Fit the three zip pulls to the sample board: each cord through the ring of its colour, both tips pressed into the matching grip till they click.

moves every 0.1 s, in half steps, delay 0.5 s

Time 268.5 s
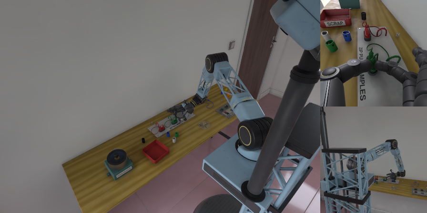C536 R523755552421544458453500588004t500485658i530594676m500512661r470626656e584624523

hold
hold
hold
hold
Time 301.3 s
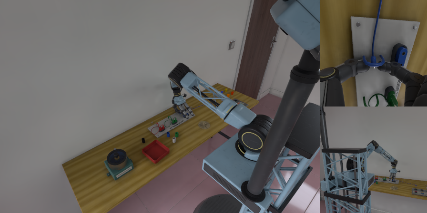C536 R533764579513598483561479423013t500481658i530624657m500517660r470625657e526630496

Rt500502498i500494505m500493496r500493506
Rt500501499i500493506m500495498
Rt500503498i500492506m500494497r500492506
Ri500492506m500493497r500492506
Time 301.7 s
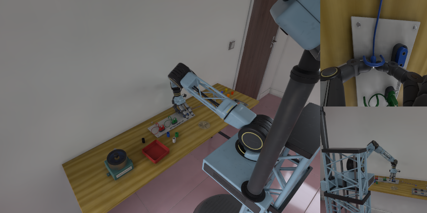C536 R533764579513598483561479423005t500484658i530624657m500512660r470625657e526630496

Rt500504498i500492506r500492506
Ri500492505m500492496r500492505
Ri500492505r500492505
R496500498502502499500i500492505r500492505
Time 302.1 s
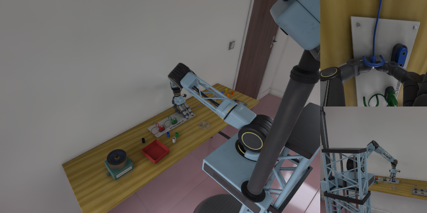C536 R533764579513598483561479423005t500484657i530620661m500512660r470620661e526630496

R492500495i500492505r500492505
R484500494500502500500i500492505r500492505
R481500493500504500500i500492504r500493503
R481500493500504500500
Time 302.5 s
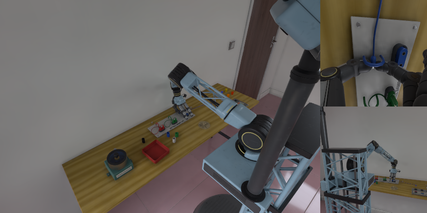C536 R533764579513598483561479423004t500484657i530611667m500512660r470611668e526630496

R484500494
R491502497500502500500i500497501r500498501
hold
hold
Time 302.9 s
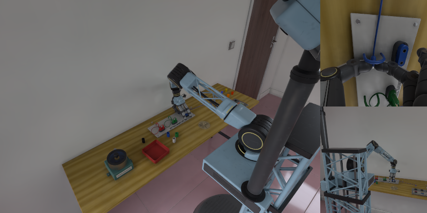C536 R532764578513598484560479423004t500484657i530601673m500512660r470601673e525630495

hold
hold
hold
hold
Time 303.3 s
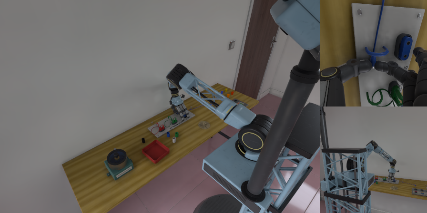C536 R528764577513598483558479421004t500484657i530596676m500512660r470596675e523630494

Rt500502499m500496498
Rt500499500m500499500
Rm500501500
hold
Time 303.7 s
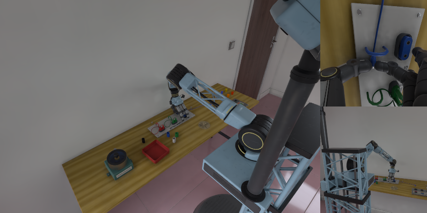C536 R528764577513598483558479421004t500484657i530594676m500512660r470595676e523630494

Rt500498500m500502500
Rm500502500
R500500500t500495500m500504500
hold
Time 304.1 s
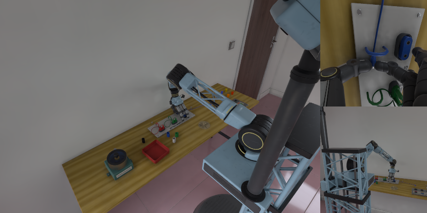C536 R528764577513598483558479421005t500484657i530594676m500512660r470595676e523630494

Rt500495501
hold
Rt500497501
hold
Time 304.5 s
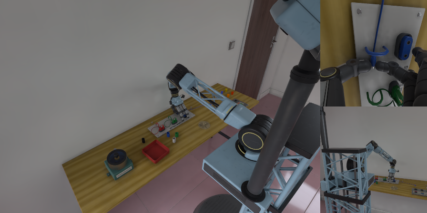C536 R528764577513598483558479421007t500483657i530594676m500513660r470595676e523630494

R500500500498500504500
R501500502495502508500
R505502504486506519500e533510533
R512504507472512537500t500499501e559534562
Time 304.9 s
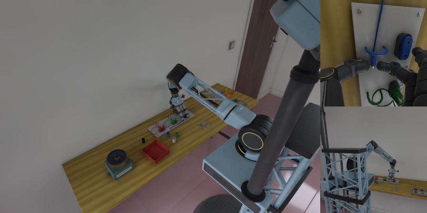C536 R528764577513598483558479421014t500479657i530594676m500517660r470595676e523630494

R514504510465516549500t500500501e585544580
R514506510465514549500t500500502e602544584
R509506506473510536500e585538564
R505506504486506519500
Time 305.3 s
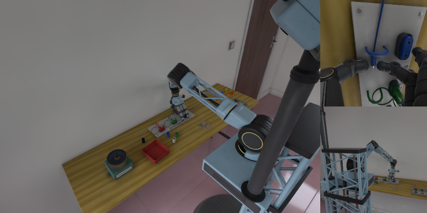C536 R528764577508598481558480421015t500478657i530594676m500517660r470595676e525630495

hold
Rt500498503
hold
R501506497t500502501i500529481m500497500r500530481
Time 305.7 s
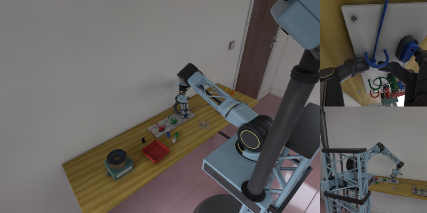C536 R530764578476588460557479421014t500480657i530595676m500517660r470595676e540637509

R501504497t500504501m500495500
hold
Rt500504501m500495500
Rt500503500m500495500
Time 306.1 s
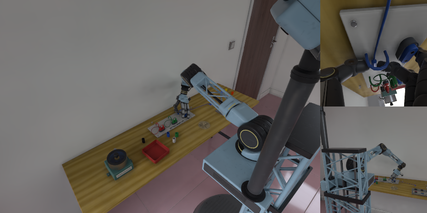C536 R530763579472586457557479421013t500480657i530595676m500517660r470595676e546639513

Rt500499500m500499499
Rt500500499i500497503m500497498r500496503
Ri500496504r500494505
R499500498t500501500i500494505m500496498r500493506
